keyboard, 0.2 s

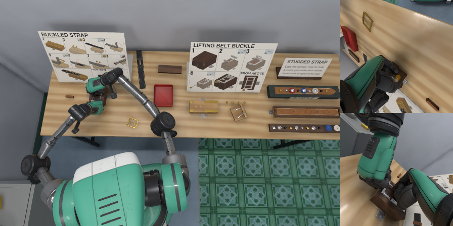R -398 1084 421, -25 97 -5, -95 -25 -19, 0, tips 21 44 80, 17 50 125, 6 43 74, -10 40 66, -22 39 60. L -412 1100 373, -46 64 62, -81 -59 1, 15, tips 15 -26 125, 16 -68 126, 6 -43 74, -10 -40 66, -22 -39 60. Base. Camera 1149, 1 96 28, 100 -1 0

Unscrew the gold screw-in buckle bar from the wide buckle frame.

R> index 0 1 1 L> d1 r1 j8
